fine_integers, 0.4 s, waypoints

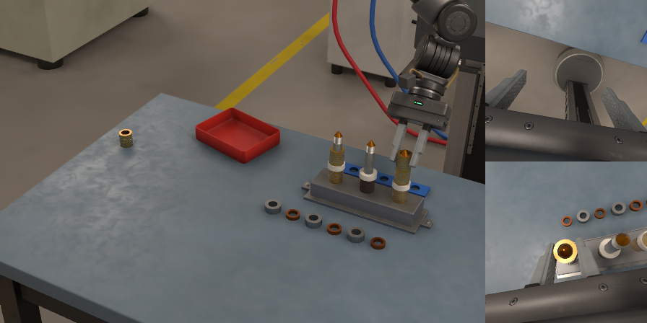R 551 -59 991, 64 -2 -76, -4 -100 0, 29. L 346 215 1117, 0 0 -100, 0 -100 0, 110. Base. Camera 1846 272 1851, -74 -39 -55, -46 89 -1
55096,-5907,99119,29397,-651,10747,2892,34607,21525,111727,-31409,-16,4,11000,0,0,0

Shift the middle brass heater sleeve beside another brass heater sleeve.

55126,-5893,99118,29404,-634,10744,4493,34631,21525,111720,-31409,-16,5,11000,5,0,3
